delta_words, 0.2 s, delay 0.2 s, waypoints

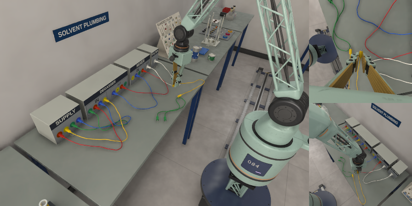R 179 750 1088, -1 100 1, -60 -1 80, 12. Camera 1651, 3 65 76, 100 -5 0

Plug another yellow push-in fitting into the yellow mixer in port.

R left 80 up 20 away 20 cw 24 close 12
